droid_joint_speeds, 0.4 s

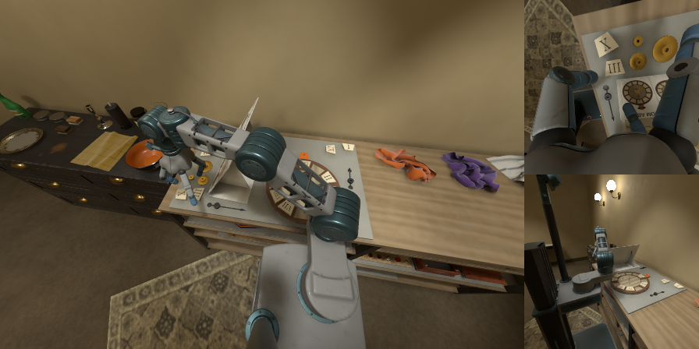R joints -3 -75 48 49 0 79 133, 337 522 997, 2 7 -100, 57 -82 -5, 68, tips 0 -44 158, 124 0 138, 0 44 157, -124 0 138. Torso joints 588. Base. Head 10 55. Camera 11 175 1555, 57 9 -82, 17 -99 0

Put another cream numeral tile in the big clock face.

[-0.82, 0.89, 0.60, -0.46, -0.10, 0.00, -0.40, 0.58, 0.000, 0.000, 0.000, 0.000, 0.000, 0.000, 0.000, 0.000, 0.000, 0.000, 0.000, 0.000, 0.000, 0.000, 0.000, 0.000, 0.00, 0.00]
